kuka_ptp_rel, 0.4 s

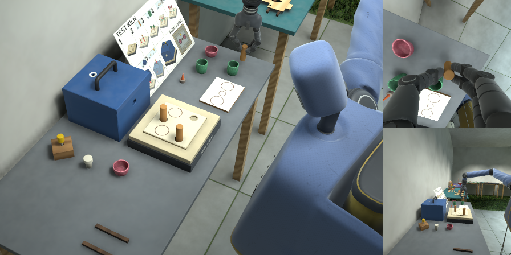R joints 132 66 -137 102 -79 14 -92, 681 -594 899, 1 1 -100, -84 -55 -1, 13, tips 0 -18 176, 15 17 178, -15 19 178. Torso joints 570. Base. Camera -203 842 2164, 42 -54 -73, -75 -66 5

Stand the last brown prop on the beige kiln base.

PTP_REL {A1 3.82, A2 -2.13, A3 1.31, A4 5.13, A5 -2.34, A6 2.81, A7 6.20}
GRIP(0.0)
SET_torso({t1 -1.3})
